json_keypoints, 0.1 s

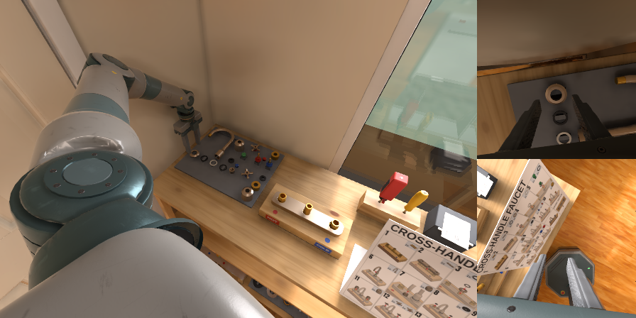R 462 -274 407, 1 0 -100, -82 -58 0, 40. L 455 750 73, 0 -1 -100, 97 26 0, 59. Base. Head 47 48. Camera 108 60 815, 45 49 -75, 73 -68 0
{"right": {"points": [461.3, -273.8, 527.3, 486.2, -256.6, 407.5, 437.6, -290.9, 407.2]}, "left": {"points": [454.8, 751.2, 193.0, 493.2, 760.2, 73.0, 417.1, 740.1, 73.0]}, "base": [0.0, 0.0, 0.000], "head": [0.825, 0.840]}

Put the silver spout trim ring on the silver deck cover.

{"right": {"points": [461.2, -274.3, 527.2, 486.2, -257.0, 407.3, 437.5, -291.3, 407.1]}, "left": {"points": [452.9, 757.4, 191.8, 491.2, 767.6, 71.9, 415.1, 747.6, 71.8]}, "base": [-0.1, 0.1, 0.000]}
